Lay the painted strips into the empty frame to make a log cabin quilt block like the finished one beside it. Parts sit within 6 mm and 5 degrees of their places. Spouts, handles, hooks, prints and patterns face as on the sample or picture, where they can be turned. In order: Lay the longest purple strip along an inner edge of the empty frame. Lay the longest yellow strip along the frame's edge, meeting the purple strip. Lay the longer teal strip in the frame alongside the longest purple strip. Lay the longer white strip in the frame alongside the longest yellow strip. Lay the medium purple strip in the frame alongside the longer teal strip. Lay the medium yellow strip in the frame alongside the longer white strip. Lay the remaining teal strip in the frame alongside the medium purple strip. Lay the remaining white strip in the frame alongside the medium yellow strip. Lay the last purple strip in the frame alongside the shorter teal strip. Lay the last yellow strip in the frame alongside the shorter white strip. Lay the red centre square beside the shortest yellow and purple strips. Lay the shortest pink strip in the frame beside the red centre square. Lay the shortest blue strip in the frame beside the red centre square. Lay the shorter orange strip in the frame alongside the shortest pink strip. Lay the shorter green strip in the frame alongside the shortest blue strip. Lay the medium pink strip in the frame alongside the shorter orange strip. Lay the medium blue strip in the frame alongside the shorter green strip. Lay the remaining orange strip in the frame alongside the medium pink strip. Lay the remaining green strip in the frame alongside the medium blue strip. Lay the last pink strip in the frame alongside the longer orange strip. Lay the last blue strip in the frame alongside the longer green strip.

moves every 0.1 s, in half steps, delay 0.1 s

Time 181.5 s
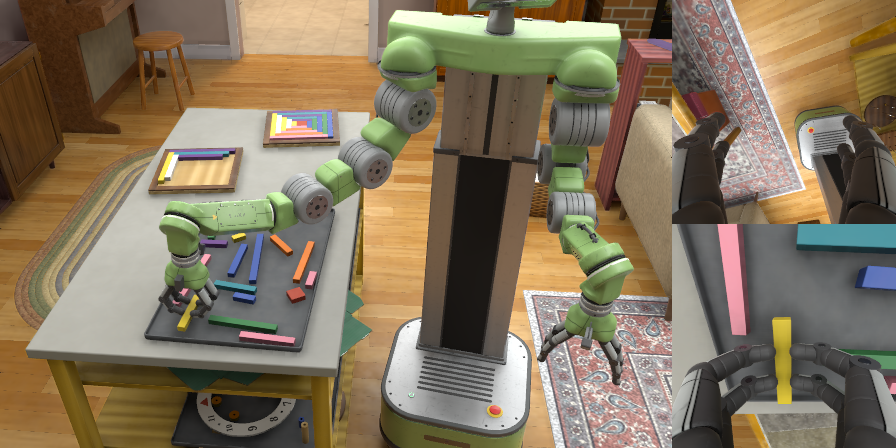C534 R414752535493600501598507481012t518485630i518513629m482513630r482485630e482704576 L625753490500600500411501545126t518574647i518426647m482426647r482574647e634710564

R480446571500490498500r500508496
R471458596500488498500
R467470615500486498500
R464482623500486496500t500504498
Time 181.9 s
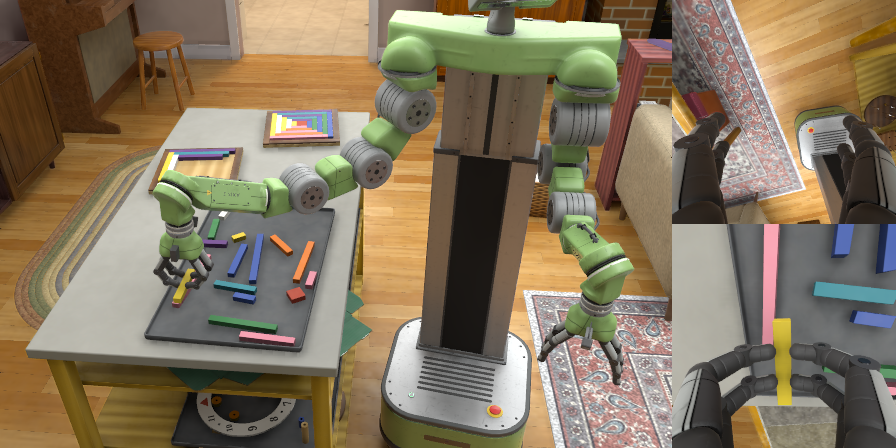C534 R410742548493600500599507487012t518485630i518513630m482513630r482485630e480700583 L625753490500600500411501545126t518574647i518426647m482426647r482574647e634710565

R464492623502486496500
R464498623502486498500
R464498623502484498500
R464498625500484498500
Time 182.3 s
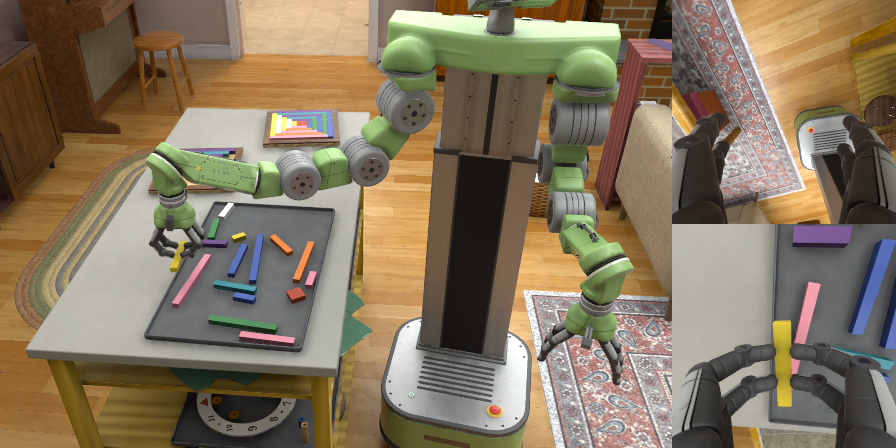C534 R402740574496600500600504498012t518485630i518513630m482513630r482485630e476699595 L625753490500600500410501545126t518574647i518426647m482426647r482574647e634710564

R464498625500486498500
R464498625502486498500
R464498623502486498500
R467496615502486498500
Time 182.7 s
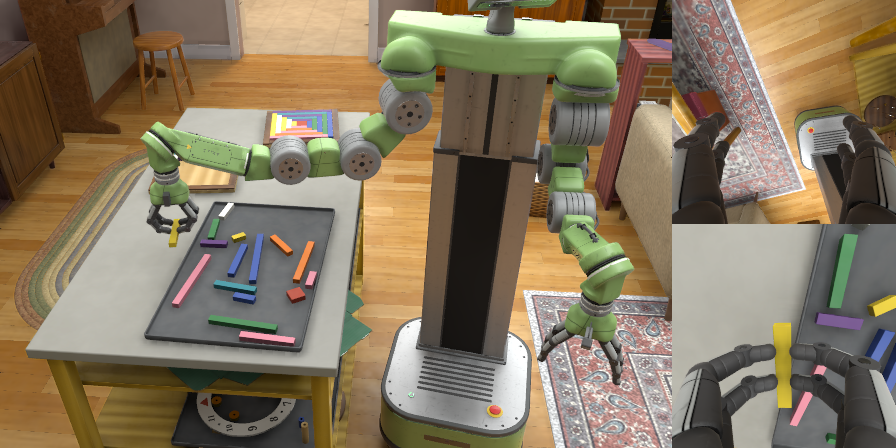C534 R394740600498600499600502509012t518485630i518513630m482513630r482485630e470694608 L625753490500600500410500545126t518574647i518426647m482426647r482574647e634710564

R472496602500488500500
R479496579500490500500
R486498554
R495496527502496502500
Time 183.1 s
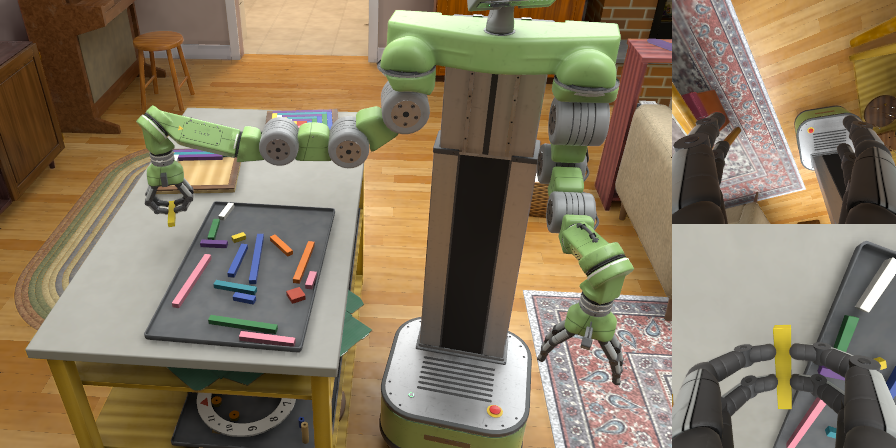C534 R388740621500600499598500518012t518485630i518513630m482513630r482485630e465687618 L625753490500600500411501545126t518574647i518426647m482426647r482574647e634710564

R501498508
hold
hold
hold
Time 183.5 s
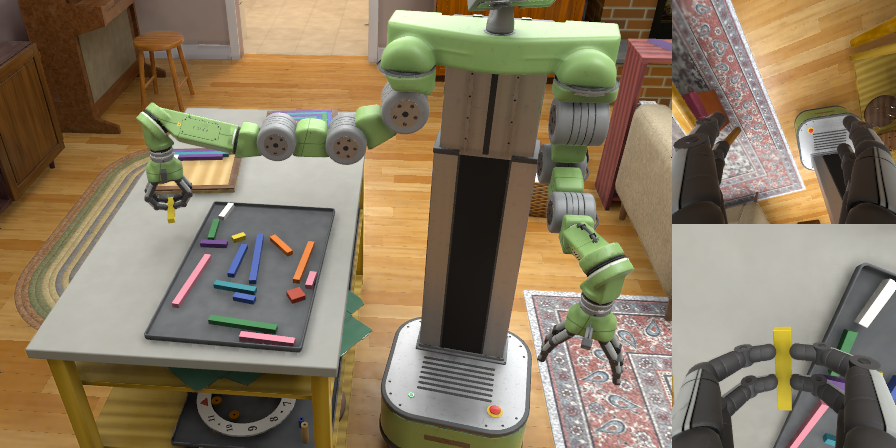C534 R387740624500600500598500520012t518485630i518513630m482513630r482485630e464686620 L625753490500600500410501545126t518574647i518426647m482426647r482574647e634710564

hold
B497498498
B488493493
B475486484
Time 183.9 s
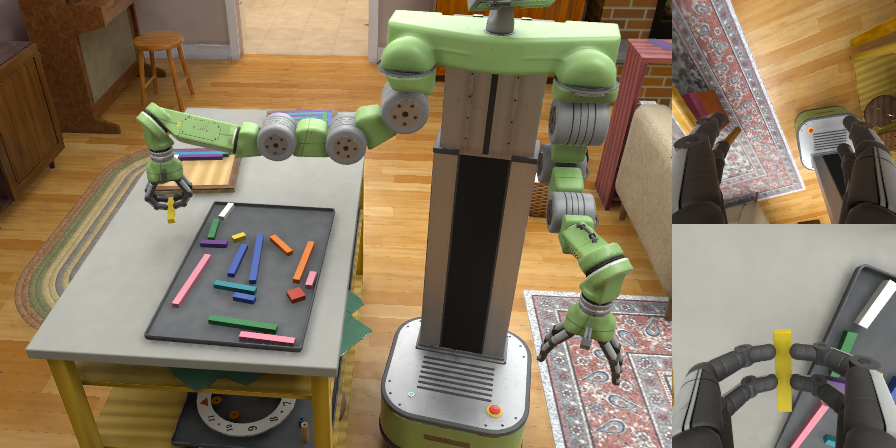C534 R387740625499600500598500519012t518485630i518513630m482513630r482485630e464686620 L624753490500600500411500545126t518574647i518426647m482426647r482574647e634710565

B462479476
B452474470
B447471467
B446470467
